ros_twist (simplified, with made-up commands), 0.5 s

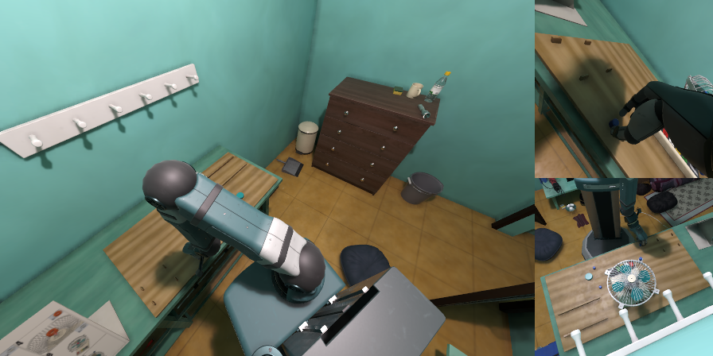R 384 263 824, 0 0 -100, 80 60 0, 13, tips 15 27 124, 16 66 125, 6 44 74. Base. Camera 5 132 1666, 54 -35 -77, -54 -84 0

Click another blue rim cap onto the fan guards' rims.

twist: {linear: {x: -0.002, y: 0.002, z: -0.023}, angular: {x: 0.00, y: 0.00, z: 0.00}}
gripper: {position: 0.010}
thumb: {thumb_x: 0.000, thumb_y: 0.008, thumb_z: 0.000}
index: {index_x: -0.002, index_y: -0.007, index_z: 0.000}
middle: {middle_x: 0.000, middle_y: 0.000, middle_z: 0.000}
cmd_vel: {linear: {x: 0.000, y: 0.000}, angular: {z: 0.000}}
